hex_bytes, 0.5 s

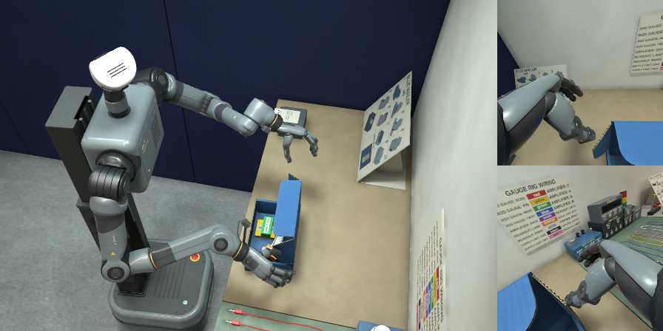R 78 1419 772, 74 59 32, 42 -2 -91, 72, tips 17 2 124, 28 91 125, 6 91 125, -17 91 121. L 154 1309 1134, 24 87 -43, -96 15 -22, 73, tips 17 -2 123, 28 -91 125, 6 -92 125, -17 -91 121. Base. Camera 2406, -2 77 64, 100 2 0

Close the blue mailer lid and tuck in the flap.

8008008008008008003B380080080080080080080080080080080080061A6BF9899B0B4C4143CE800800800800800800800800800800800800800800800
